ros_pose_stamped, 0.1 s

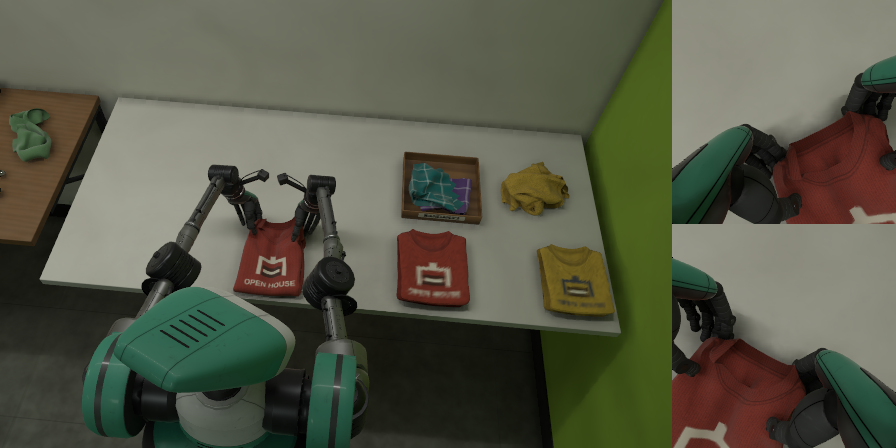R 631 -41 846, -57 28 -77, 81 5 -59, 31, tips 15 24 124, 21 69 126, 4 70 125, -13 70 121, -28 72 109. L 642 75 845, -55 -28 -79, -82 4 57, 31, tips 15 -23 124, 21 -70 125, 4 -70 125, -12 -69 122, -28 -71 110. Base. Camera -301 -217 2262, 57 4 -82, 10 -100 2
right_pose: {position: {x: 0.6313, y: -0.0406, z: 0.8457}, orientation: {x: -0.679, y: -0.651, z: 0.118, w: 0.318}}
right_gripper: {position: 0.0306}
right_thumb: {thumb_x: 0.0149, thumb_y: 0.0238, thumb_z: 0.1245}
right_index: {index_x: 0.0209, index_y: 0.0692, index_z: 0.1255}
right_middle: {middle_x: 0.0041, middle_y: 0.0697, middle_z: 0.1250}
right_ring: {ring_x: -0.0127, ring_y: 0.0697, ring_z: 0.1214}
right_little: {little_x: -0.0276, little_y: 0.0719, little_z: 0.1092}
left_pose: {position: {x: 0.6419, y: 0.0747, z: 0.8451}, orientation: {x: 0.684, y: -0.652, z: -0.111, w: 0.308}}
left_gripper: {position: 0.0314}
left_thumb: {thumb_x: 0.0150, thumb_y: -0.0233, thumb_z: 0.1243}
left_index: {index_x: 0.0208, index_y: -0.0698, index_z: 0.1250}
left_middle: {middle_x: 0.0039, middle_y: -0.0697, middle_z: 0.1253}
left_ring: {ring_x: -0.0124, ring_y: -0.0694, ring_z: 0.1217}
left_little: {little_x: -0.0277, little_y: -0.0714, little_z: 0.1095}
base: {forward: 0.0000, left: 0.0000, turn_left: 0.000}

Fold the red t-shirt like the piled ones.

right_gripper: {position: 0.0296}
right_thumb: {thumb_x: 0.0149, thumb_y: 0.0247, thumb_z: 0.1245}
right_index: {index_x: 0.0208, index_y: 0.0690, index_z: 0.1256}
right_middle: {middle_x: 0.0042, middle_y: 0.0703, middle_z: 0.1246}
right_ring: {ring_x: -0.0129, ring_y: 0.0699, ring_z: 0.1213}
right_little: {little_x: -0.0275, little_y: 0.0725, little_z: 0.1091}
left_pose: {position: {x: 0.6419, y: 0.0746, z: 0.8451}, orientation: {x: 0.683, y: -0.653, z: -0.110, w: 0.307}}
left_gripper: {position: 0.0306}
left_thumb: {thumb_x: 0.0148, thumb_y: -0.0233, thumb_z: 0.1239}
left_index: {index_x: 0.0209, index_y: -0.0701, index_z: 0.1248}
left_middle: {middle_x: 0.0038, middle_y: -0.0694, middle_z: 0.1257}
left_ring: {ring_x: -0.0127, ring_y: -0.0691, ring_z: 0.1220}
left_little: {little_x: -0.0277, little_y: -0.0715, little_z: 0.1095}
